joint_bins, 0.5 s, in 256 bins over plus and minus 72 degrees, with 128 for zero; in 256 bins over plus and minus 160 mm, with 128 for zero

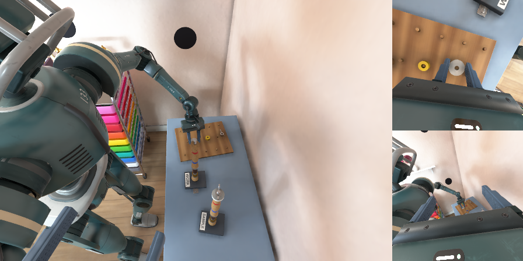R joints 35 47 23 120 -48 84 -17, 319 -230 1358, 13 99 -7, 99 -13 0, 110. L joints 14 68 -51 95 -100 46 -56, 352 351 765, 12 -31 -94, -94 -35 0, 37. Torso joints 476. Camera 427 -281 1626, -7 63 -77, 99 11 0

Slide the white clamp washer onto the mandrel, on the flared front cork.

128 128 128 128 128 128 128 255 137 141 135 160 125 145 156 62 128
